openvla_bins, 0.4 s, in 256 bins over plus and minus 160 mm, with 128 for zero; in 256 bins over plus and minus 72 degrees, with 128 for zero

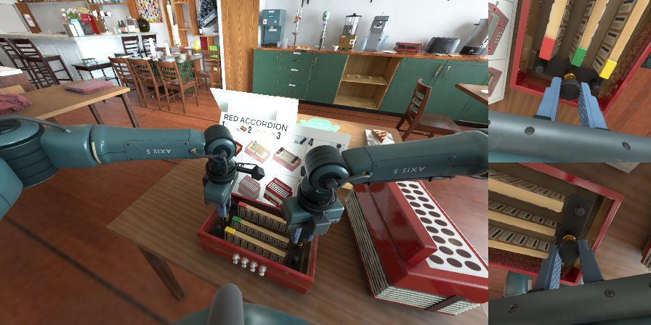R 137 175 434, 0 80 60, 99 -9 12, 24. L -53 124 499, -1 78 62, -27 60 -75, 24. Base. Head -4 38. Camera 522, 0 -79 -62

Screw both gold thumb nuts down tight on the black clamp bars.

128 128 128 128 194 180 1 127 128 128 127 193 180 1 128 128 128 128 128
